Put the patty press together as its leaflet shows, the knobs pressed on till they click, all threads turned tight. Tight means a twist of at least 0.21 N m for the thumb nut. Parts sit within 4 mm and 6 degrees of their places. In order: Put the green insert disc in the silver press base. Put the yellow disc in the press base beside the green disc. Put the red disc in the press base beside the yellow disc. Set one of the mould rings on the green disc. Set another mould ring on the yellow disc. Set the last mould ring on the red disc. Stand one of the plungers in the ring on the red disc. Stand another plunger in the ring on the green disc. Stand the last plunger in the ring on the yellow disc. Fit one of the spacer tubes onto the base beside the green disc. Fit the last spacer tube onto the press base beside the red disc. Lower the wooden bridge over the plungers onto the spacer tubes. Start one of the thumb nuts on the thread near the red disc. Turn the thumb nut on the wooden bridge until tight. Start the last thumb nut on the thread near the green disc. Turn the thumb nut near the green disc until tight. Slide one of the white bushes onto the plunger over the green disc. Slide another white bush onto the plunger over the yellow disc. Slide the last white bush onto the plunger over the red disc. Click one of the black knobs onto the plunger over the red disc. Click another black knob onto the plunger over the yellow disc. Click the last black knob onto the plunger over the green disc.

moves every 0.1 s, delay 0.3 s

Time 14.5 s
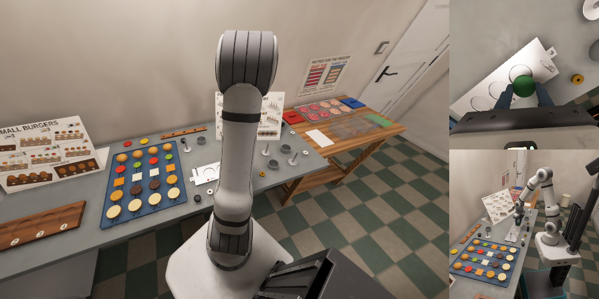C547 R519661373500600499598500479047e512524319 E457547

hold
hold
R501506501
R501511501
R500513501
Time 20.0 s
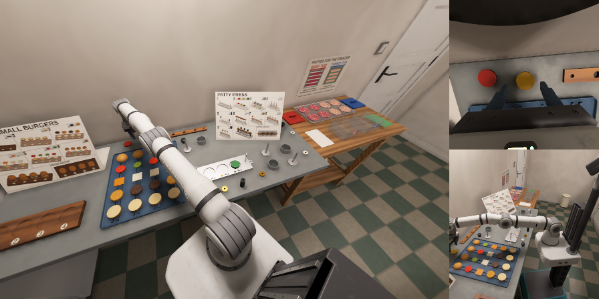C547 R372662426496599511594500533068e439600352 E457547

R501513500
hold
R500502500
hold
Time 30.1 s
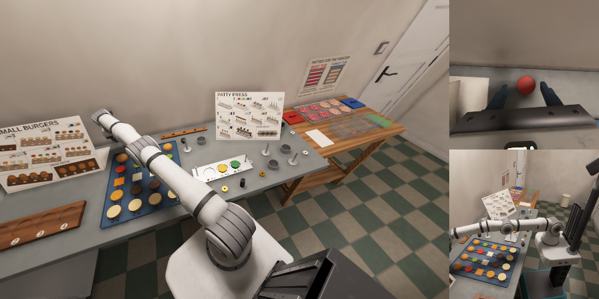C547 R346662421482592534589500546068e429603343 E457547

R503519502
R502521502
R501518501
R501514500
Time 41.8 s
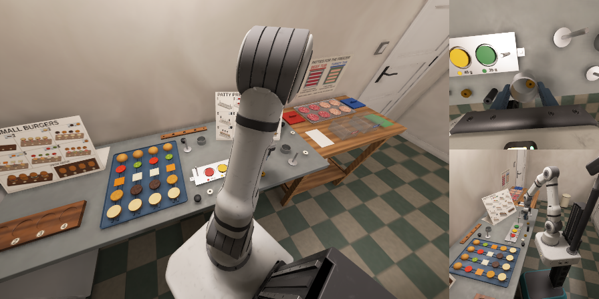C547 R543651367501600500594499533057e521522312 E457547

R467515520
R484517516
R495512508
R499505504
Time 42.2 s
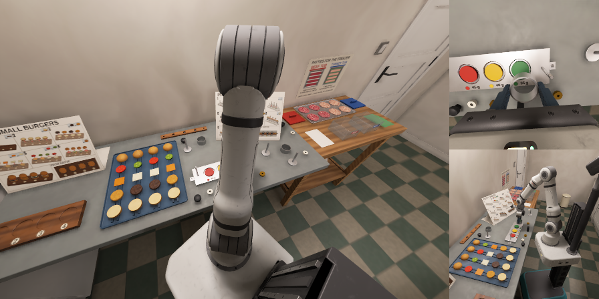C547 R520654372501600500594499533057e512521314 E457547

hold
hold
R501506500
R501511500
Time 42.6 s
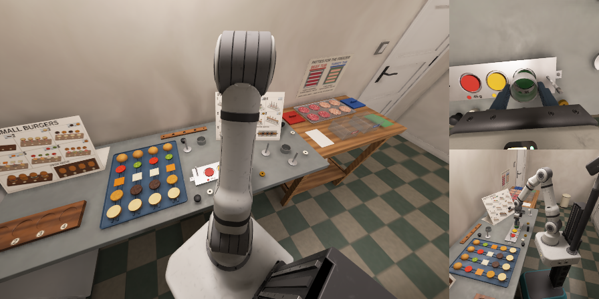C547 R518658375500600500594500533057e511524320 E457547

R501513500
R501511500
R500511499
R500510500
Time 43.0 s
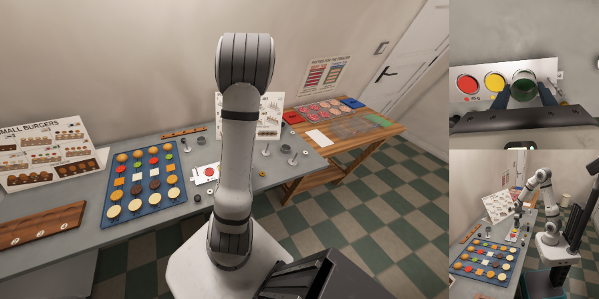C547 R518661375500600500594500533057e512525322 E457547

R500509500
R500508500
hold
hold
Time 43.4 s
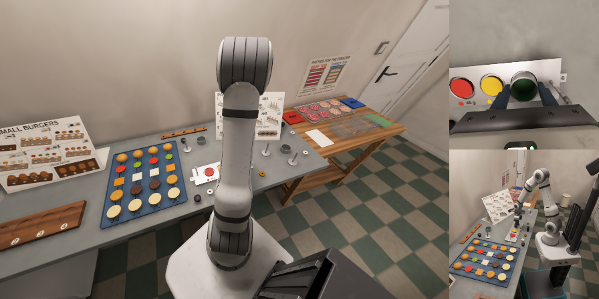C547 R518665375500600500594500533057e512527326 E457547

hold
R500501500500500500510
R500501500500500500509
hold
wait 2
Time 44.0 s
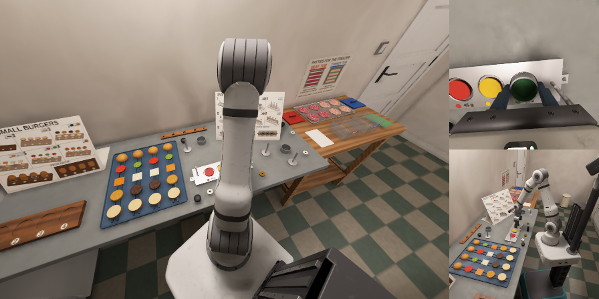C547 R518667375500600500594500533057e512528328 E457547

R500499500
R500493500
R500483499
R507471493
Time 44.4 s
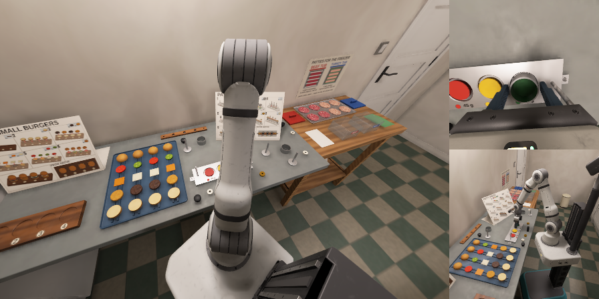C547 R518667375500600500594500533066e513528328 E457547

R519463484
R536466487500500500510
R552478501
R563491517
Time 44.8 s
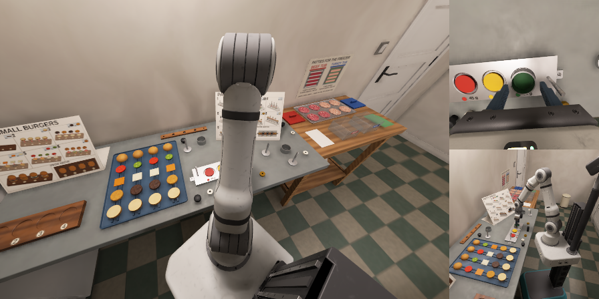C547 R520659373500600500594500533066e512525322 E457547

R567498524
R567500525
R566500526
R566501527
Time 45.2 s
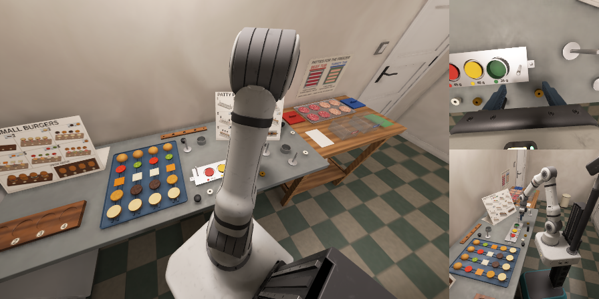C547 R541651375500600500594500533076e518522315 E457547

R566501527
R566501526
R566501528
R560504532
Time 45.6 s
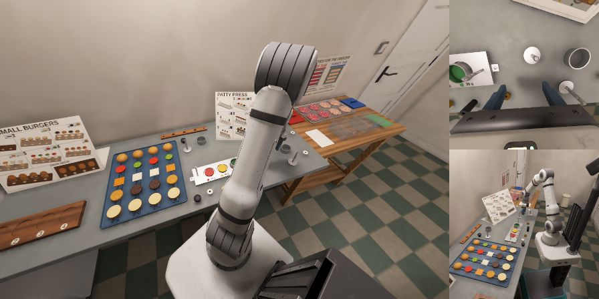C547 R567651385499600500594501533076e531529324 E457547

R548509537
R530514535
R511518526
R500516515
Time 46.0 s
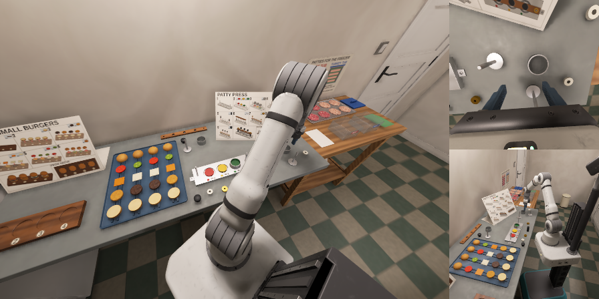C547 R592652397499600500594501533076e545539333 E457547

R497509506
hold
hold
hold
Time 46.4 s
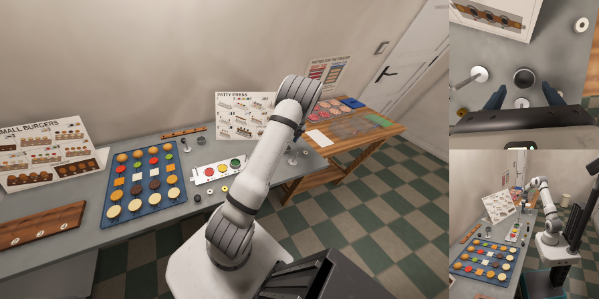C547 R597658405500600500594500533076e551550341 E457547

R500508501
R501516501
R501524500
R501525500
R500521500
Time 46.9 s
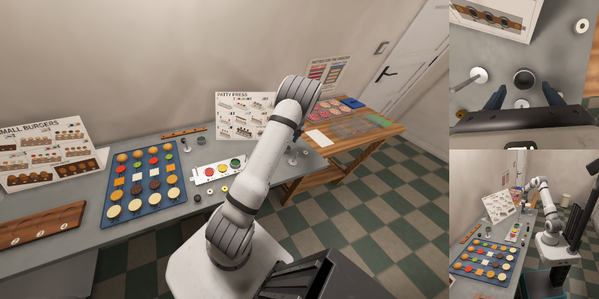C547 R597659406500600500594500533076e551550342 E457547

R500515500
R500507500
hold
R500500500
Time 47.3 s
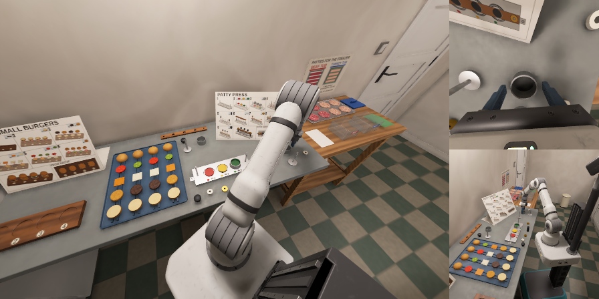C547 R597668406500600500594500533076e553555345 E457547

R500500500500500500472
hold
R500500500
hold
hold
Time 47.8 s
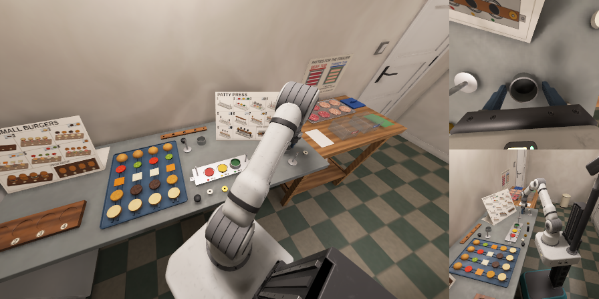C547 R597670406500600500594500533076e554556345 E457547

hold
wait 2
R500490500
R498480498
R487475486
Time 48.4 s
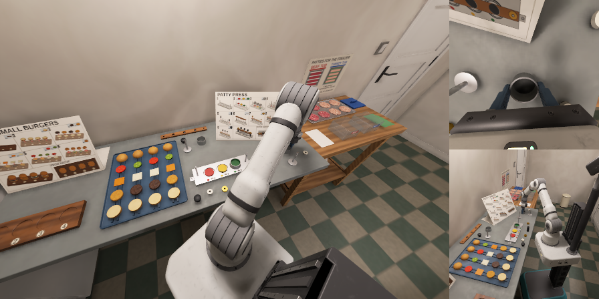C547 R597670406500600500594500533057e554556345 E457547

R474477471
R464481459
R460484454
R458488452
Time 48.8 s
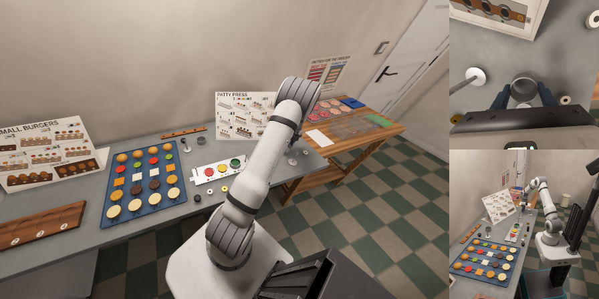C547 R594663402500600500594500533057e551551342 E457547

R457489452
R455489453
R452490456
R447491464
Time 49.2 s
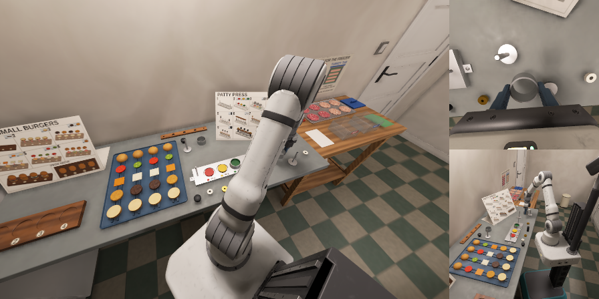C547 R578657384500600500594499533057e541536330 E457547

R443493472
R438495482
R436498491
R435499500
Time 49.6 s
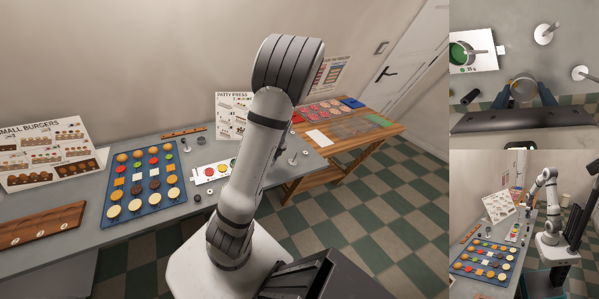C547 R557653368501600500594499533057e529525316 E457547

R434500506
R434501509
R434502509
R437503509
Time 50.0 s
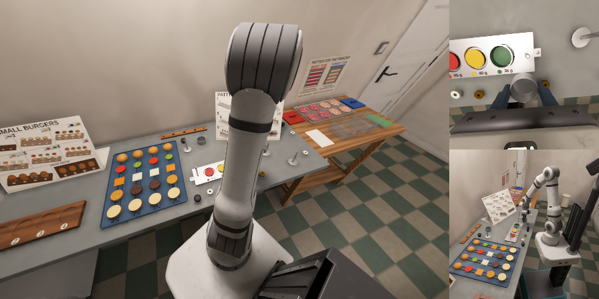C547 R532653365501600500594499533057e517520310 E457547

R443505508
R463512506
R484517503
R498513501
